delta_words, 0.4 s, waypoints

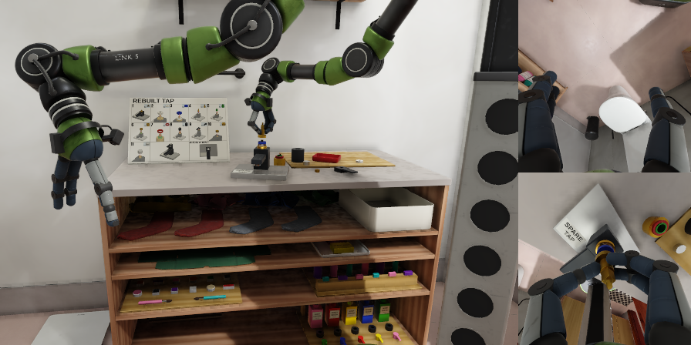R 11 192 1345, 1 100 2, 65 -2 76, 8, tips 0 -13 129, 12 11 131, -12 13 131. L -293 215 595, 0 100 0, 81 0 -58, 126, tips 0 75 145, 12 -74 147, -12 -74 147. Base. Camera 344, 0 24 97, 100 -1 0

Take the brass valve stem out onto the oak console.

R right 27 up 3 away 6 tipaway 0 close 8t500503498i500497499m500495498 L right 0 B500500500
